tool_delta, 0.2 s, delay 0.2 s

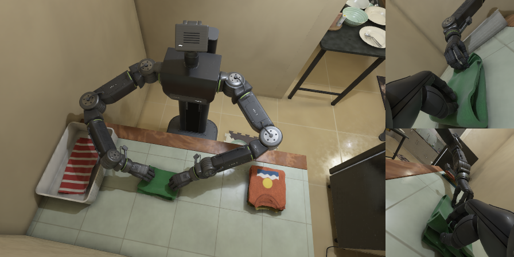R -191 1016 283, 27 96 -6, 93 -28 -23, 20, tips 13 27 104, 18 58 106, 3 60 106, -11 55 102, -23 58 92. L -70 1022 238, -41 90 -15, 85 44 30, 5, tips 13 -31 104, 18 -48 106, 3 -49 105, -10 -49 102, -24 -51 92. Base. Camera 1909, 2 89 46, 100 -2 0

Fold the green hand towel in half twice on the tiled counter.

R499497499500500500485t500506500i500489499m501490499r500490500l500492500 L500501502500500500506t499505502i500500500m500500501l500500500 B500500500
